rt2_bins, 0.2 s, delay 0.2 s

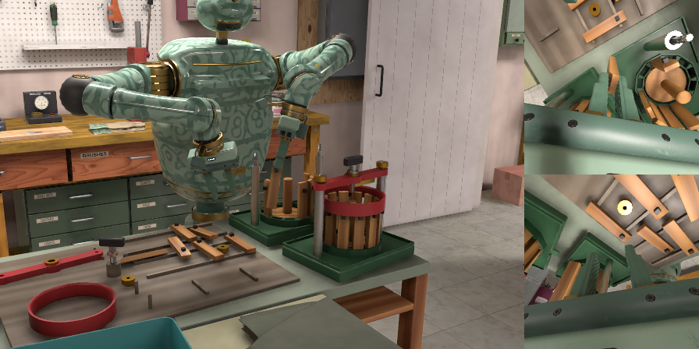R 439 -260 166, -4 33 -94, -67 -71 -22, 36. L 465 -108 220, -8 -28 -96, -67 73 -16, 11. Base. Camera 1511 -1031 570, -74 62 -26, 64 77 1

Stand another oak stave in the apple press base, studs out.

0 131 140 107 106 125 169 172 119 143 116 136 128 136 255 128 128 128
